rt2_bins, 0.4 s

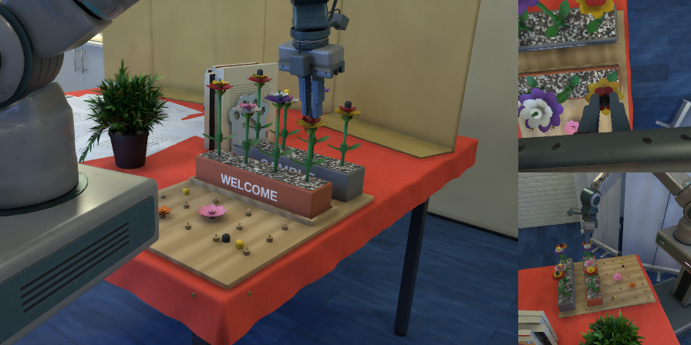R 565 -199 221, 17 -5 -98, -26 -97 0, 13. Base. Camera -351 -485 442, 86 37 -34, 40 -91 4

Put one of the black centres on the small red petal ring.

0 128 128 127 128 128 128 231 128 128 128
